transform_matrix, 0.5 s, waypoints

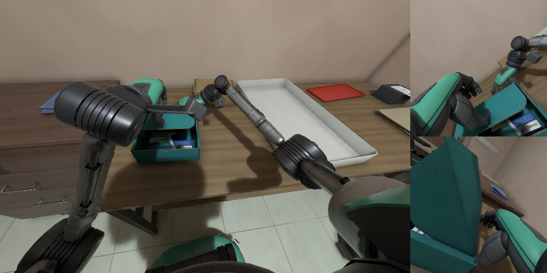R 588 -49 870, -4 31 -95, 22 93 30, 90, tips 14 -6 124, 21 99 125, 4 99 125, -13 100 121, -28 97 106. L 462 12 1036, 43 -7 -90, -89 14 -43, 45, tips 15 -17 124, 21 -77 125, 4 -77 125, -12 -78 122, -27 -79 109. Base. Head -14 40. Camera 146 -21 1271, 64 -19 -75, -24 -97 4
right matrix: -0.975 0.219 -0.038 0.588 0.197 0.929 0.313 -0.049 0.104 0.298 -0.949 0.870; gripper: 0.090; thumb: 0.014 -0.006 0.124; index: 0.021 0.099 0.125; middle: 0.004 0.099 0.125; ring: -0.013 0.100 0.121; little: -0.028 0.097 0.106
left matrix: -0.158 -0.891 0.426 0.462 -0.987 0.144 -0.065 0.012 -0.003 -0.431 -0.902 1.036; gripper: 0.045; thumb: 0.015 -0.017 0.124; index: 0.021 -0.077 0.125; middle: 0.004 -0.077 0.125; ring: -0.012 -0.078 0.122; little: -0.027 -0.079 0.109
base: 0.000 0.000 0.000
head: -0.249 0.700

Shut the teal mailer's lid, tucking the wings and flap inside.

right matrix: -0.975 0.220 -0.038 0.586 0.197 0.929 0.313 -0.049 0.104 0.298 -0.949 0.870; thumb: 0.015 -0.006 0.124; ring: -0.013 0.100 0.122; little: -0.028 0.099 0.105
left matrix: -0.148 -0.892 0.428 0.458 -0.989 0.134 -0.063 0.013 -0.001 -0.432 -0.902 1.011; thumb: 0.015 -0.016 0.125; ring: -0.013 -0.077 0.122; little: -0.027 -0.080 0.109
head: -0.252 0.699
